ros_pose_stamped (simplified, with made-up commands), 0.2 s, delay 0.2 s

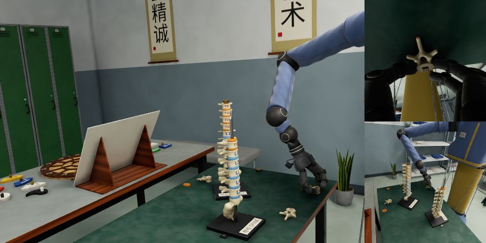R 324 -210 13, -46 8 -88, -39 -91 12, 29, tips 0 -28 158, 15 26 160, -15 20 158. Base. Camera 304 1236 596, 39 -90 -18, -92 -38 -7
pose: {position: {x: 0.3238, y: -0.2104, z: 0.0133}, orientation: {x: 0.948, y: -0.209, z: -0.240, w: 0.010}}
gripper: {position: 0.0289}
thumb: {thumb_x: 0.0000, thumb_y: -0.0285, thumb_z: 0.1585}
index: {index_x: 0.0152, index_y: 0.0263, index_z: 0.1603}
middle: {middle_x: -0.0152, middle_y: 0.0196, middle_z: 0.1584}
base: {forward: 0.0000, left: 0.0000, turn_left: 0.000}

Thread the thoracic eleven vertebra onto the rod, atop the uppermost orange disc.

pose: {position: {x: 0.3242, y: -0.2110, z: 0.0169}, orientation: {x: 0.948, y: -0.209, z: -0.240, w: 0.010}}
gripper: {position: 0.0141}
thumb: {thumb_x: 0.0000, thumb_y: -0.0239, thumb_z: 0.1561}
index: {index_x: 0.0152, index_y: 0.0200, index_z: 0.1581}
middle: {middle_x: -0.0152, middle_y: 0.0198, middle_z: 0.1584}
